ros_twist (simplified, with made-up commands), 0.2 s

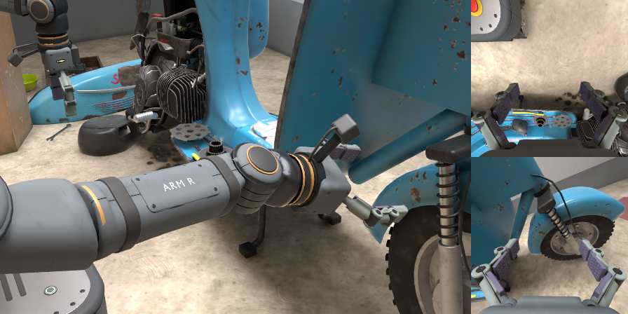R 569 -412 477, 95 1 -32, -11 -94 -34, 106. L 306 311 398, 0 0 -100, 0 100 0, 106. Camera 68 -874 857, 45 77 -46, 86 -51 -1

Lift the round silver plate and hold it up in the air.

right_twist: {linear: {x: 0.003, y: 0.000, z: -0.116}, angular: {x: 0.00, y: 0.00, z: 0.00}}
right_gripper: {position: 0.106}
left_twist: {linear: {x: -0.002, y: 0.001, z: -0.114}, angular: {x: 0.00, y: 0.00, z: 0.00}}
left_gripper: {position: 0.106}
